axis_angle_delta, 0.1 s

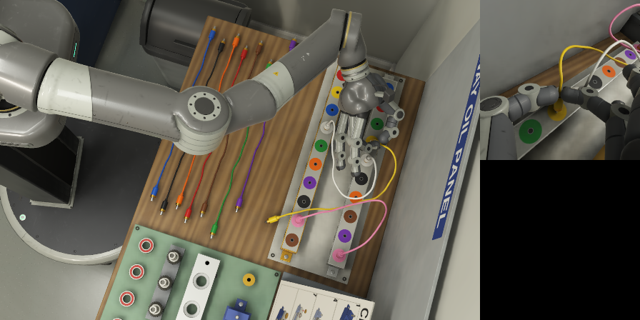R 828 15 58, 44 -71 -55, -79 -60 14, 2, tips 0 -14 157, 30 95 176, 0 11 160, -30 95 176. Base. Camera 543 -364 1408, -2 23 -97, 99 10 0

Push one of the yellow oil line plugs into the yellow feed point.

position: -0.5 0.5 -0.2; rotation: 0.67 0.70 0.25 0.2; gripper: 0.0; thumb: 0.0 0.9 -0.4; index: 0.0 -0.1 0.1; middle: 0.0 -1.3 -0.7; ring: 0.0 0.0 0.0
base: 0.0 0.0 0.0
